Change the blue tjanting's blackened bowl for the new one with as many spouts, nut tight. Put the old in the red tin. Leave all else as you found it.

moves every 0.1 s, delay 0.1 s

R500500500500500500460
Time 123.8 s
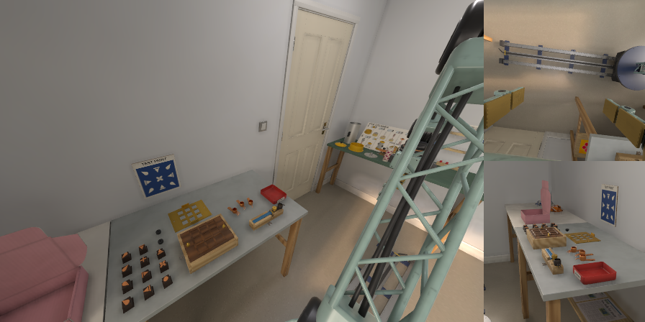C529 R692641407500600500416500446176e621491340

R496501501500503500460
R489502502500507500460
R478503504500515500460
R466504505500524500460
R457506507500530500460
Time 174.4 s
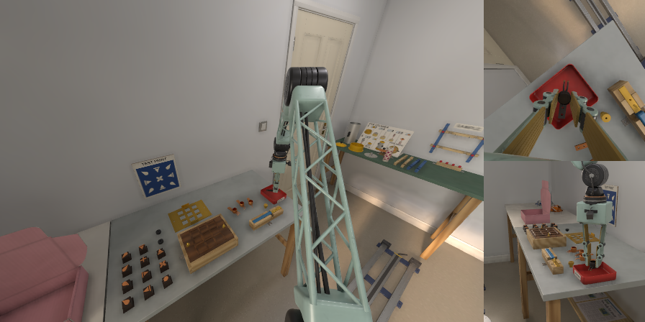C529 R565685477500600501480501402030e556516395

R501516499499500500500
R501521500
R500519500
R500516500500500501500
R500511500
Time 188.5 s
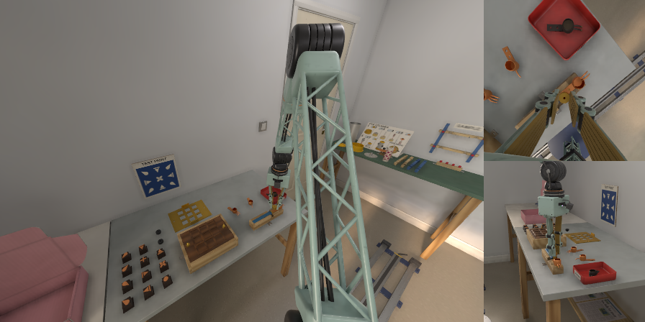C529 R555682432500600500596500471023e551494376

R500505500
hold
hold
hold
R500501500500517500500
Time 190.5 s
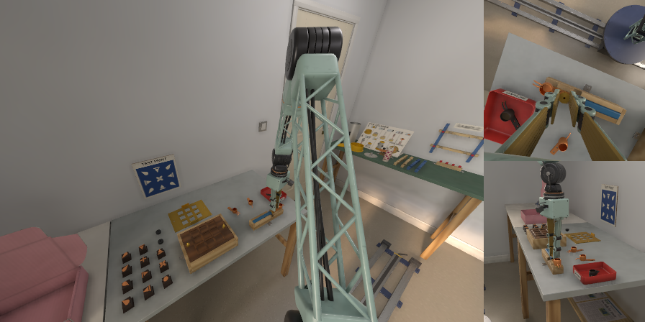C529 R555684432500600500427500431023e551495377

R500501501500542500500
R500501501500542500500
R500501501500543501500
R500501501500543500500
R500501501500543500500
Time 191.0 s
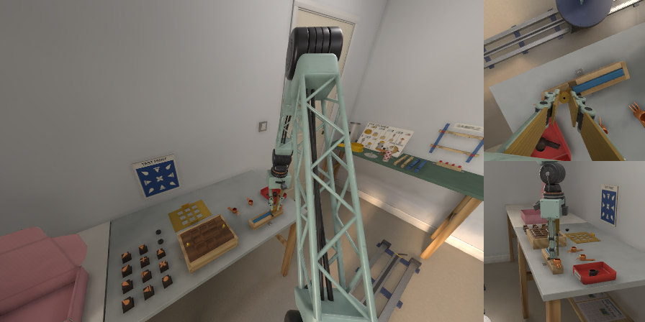C529 R555684432500600500400500502023e551495377

R499501501500542500500
R500501500500542500500
R500501500501542500500
R500501500500542501500
R500501500500542501500
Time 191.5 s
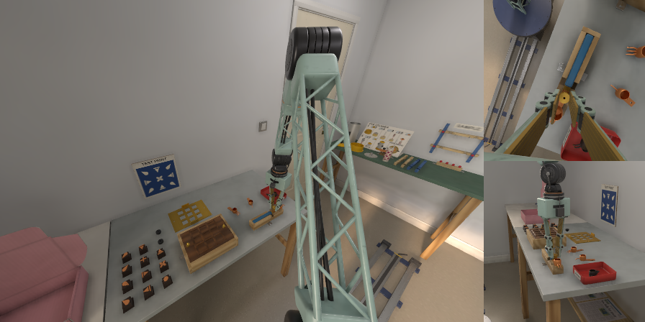C529 R555684432500600500431500572023e550495377

R500501501500542500500
R500501500500542500500
R500501500500542500500
R500501500500542500500
R500501500500542500500
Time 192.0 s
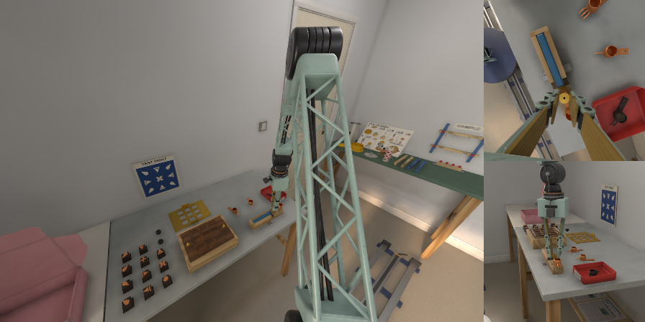C529 R555684432500600501500499600023e550495377

R500501500500543501500
R500501500500542501500
R500501500500542500500
R500501500499542500500
R500501500500542500500
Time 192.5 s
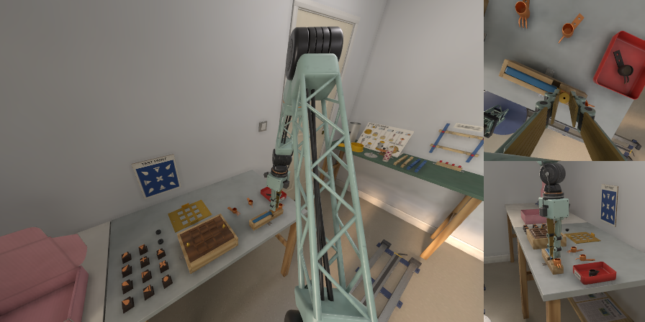C529 R555684432500600501570500571023e551495377

R500501500500542500500
R500501500500537500509
R500501500500522501500
hold
R500501500500501500500
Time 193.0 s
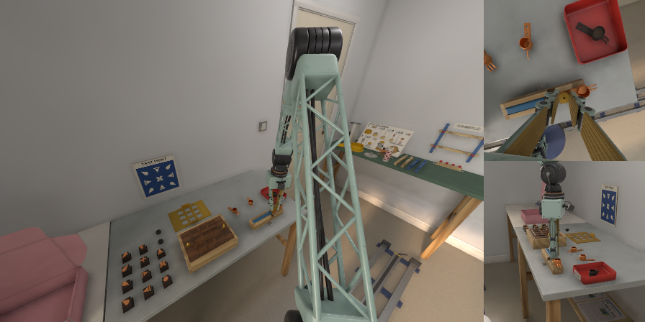C529 R555684432500600500599500514025e551495377

hold
hold
hold
hold
R500500500500482500500
R500500500500465500500
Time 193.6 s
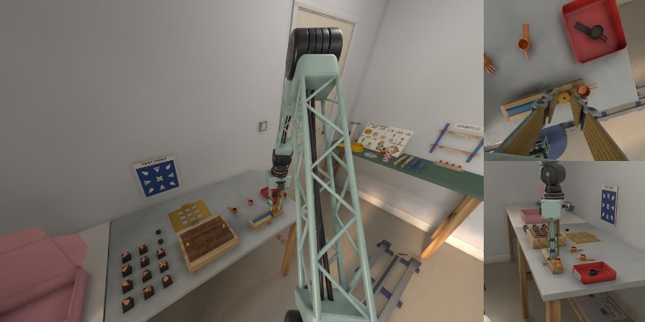C529 R555684432500600500599500513033e551495378

R500500500500458500500
R500500500500459500500
R500500500500459500500
R500500500500458500500
R500500500500458500500
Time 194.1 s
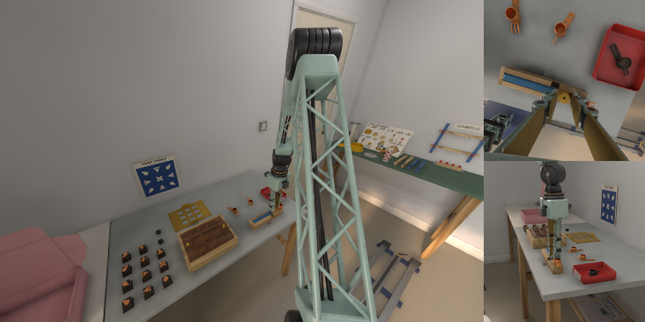C529 R555684432500600500568500574033e551495378

R500500500500459500500
R500500500500459500500
R500500500500458500500
R500500500500458500500
R500500500500459500500
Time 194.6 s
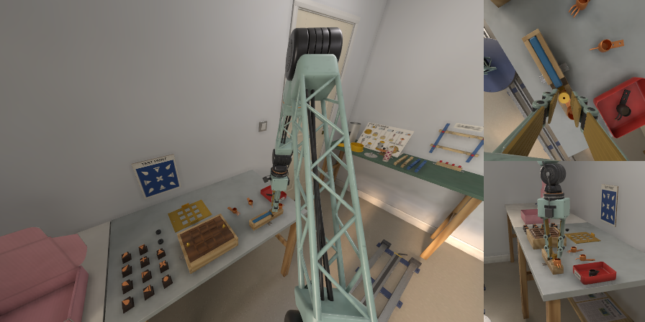C529 R555684432500600500498500600033e551495378

R500500500500459500500
R500500500500459500500
R500500500500458500500
R500500500500458500500
R500500500500458500500
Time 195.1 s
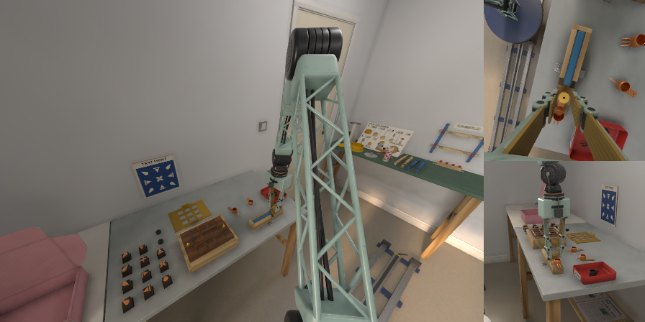C529 R555684432500600500429500571033e551495378

R500500500500459500500
R500500500500459500500
R500499500500459500500
R500499500500458500500
R500500500500458500500
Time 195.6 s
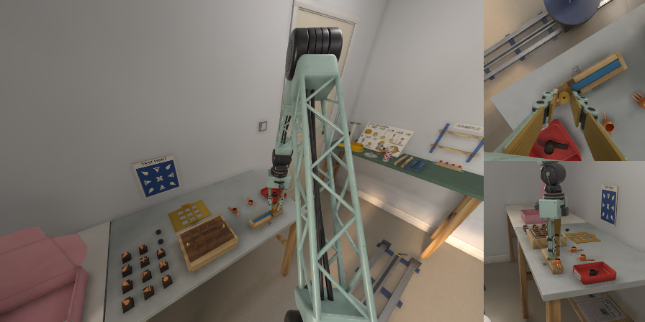C529 R555684432500600500400500502033e551495377

R500501500500459500500
R500500500500459500500
R500499500500459500500
R500500500500458500500
R500500500500458500500
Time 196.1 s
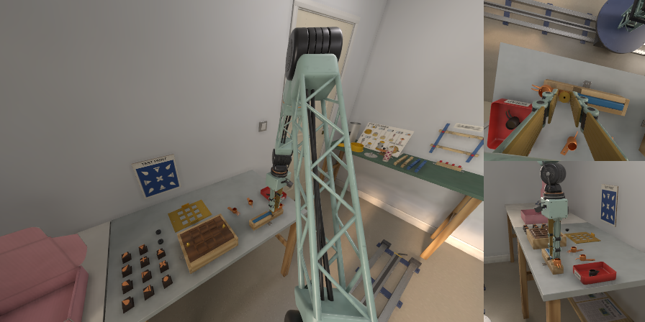C529 R555684432500600500426500432033e551495377

R500500500500458500500
R500500500500459500500
R500500500500459500500
R500500500500459500500
R500500500500458500500
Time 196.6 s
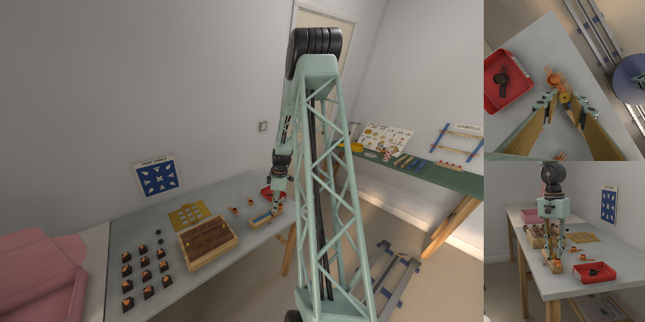C529 R555684432500600500494500400033e551495377

R500500500500458500500
R500500500500459500500
R500500500500459500500
R500500500500459500489
R500500500500469500500
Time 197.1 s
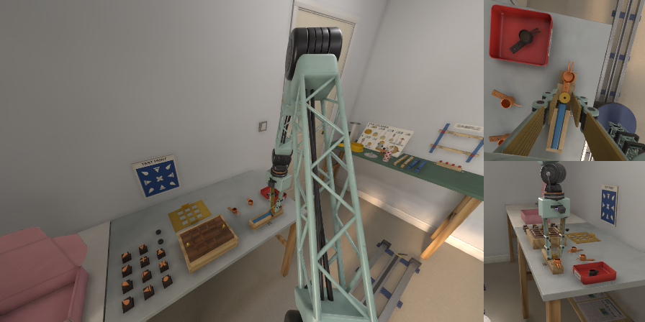C529 R555684432500600500565500424033e550495377

R500500500500485500500
R500500500
hold
R500500500500501500497
hold
hold
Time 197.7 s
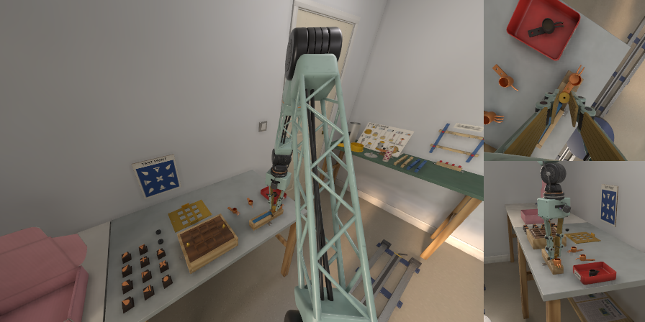C529 R555684432500600500583500445023e550495377

R500500500500510500500
R500500500500527500500
R500500500500539500500
R500500500500542500500
R500500500500542500500
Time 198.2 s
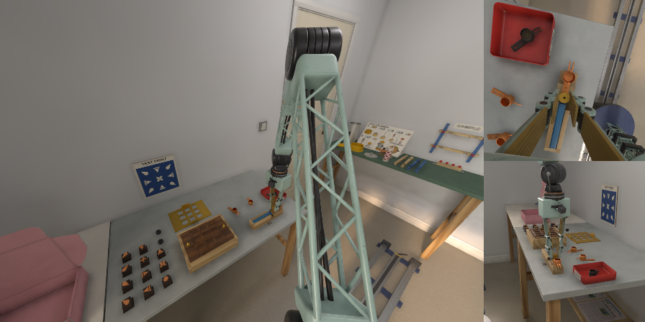C529 R555684432500600500555500416023e550495377

R500500500500542500500
R500500500500542500500
R500500500500541500500
R500500500500541500500
R500500500500542501500
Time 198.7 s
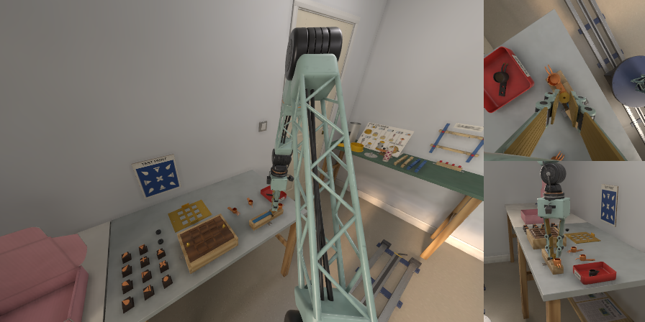C529 R555684432500600500482500402023e550495377

R500500500500542501500
R500500500500542500500
R500500500500541500500
R500500500500541500500
R500500500500541500500
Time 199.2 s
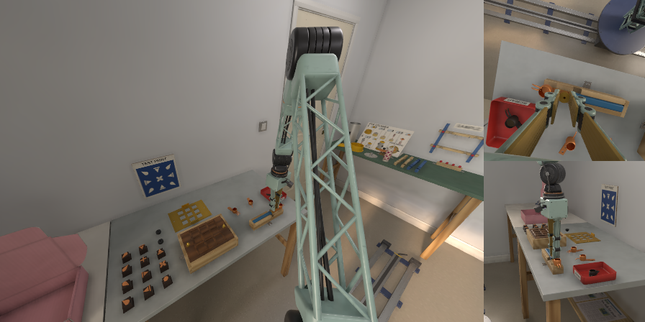C529 R555684432500600501419500442023e551495377

R500500500500542500500
R500500500500542501500
R500500500499542501500
R500500500499542501500
R500500500500541500500
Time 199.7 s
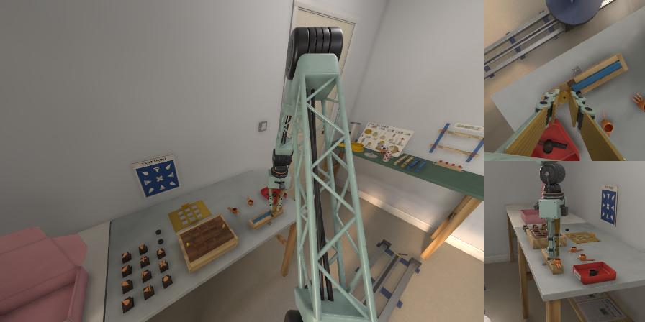C529 R555684432500600500401500515023e551495377

R500500500500541500500
R499500500500542500500
R500500500500542500500
R500500500500541500500
R500500500500541501500
